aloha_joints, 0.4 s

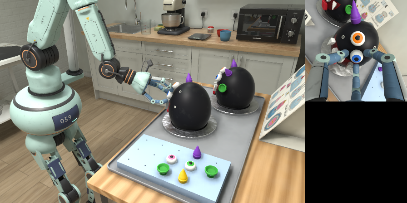R joints -11 25 132 -19 -48 85, 534 172 146, 80 41 -44, 52 -84 15, 40, tips 0 -28 146, 25 14 146, -24 14 146. Torso joints 292. Base. Camera 968 -554 561, -51 72 -47, 83 56 -4
[-0.190, 0.436, 2.310, -0.337, -0.843, 1.483, 0.28, 0.000, -0.028, 0.146, 0.025, 0.014, 0.146, -0.024, 0.014, 0.146, 0.292, 0.000, 0.000, 0.000]

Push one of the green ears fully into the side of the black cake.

[-0.188, 0.322, 2.377, -0.311, -0.713, 1.475, 0.29, 0.000, -0.028, 0.146, 0.025, 0.014, 0.147, -0.025, 0.014, 0.147, 0.292, 0.000, 0.000, 0.000]
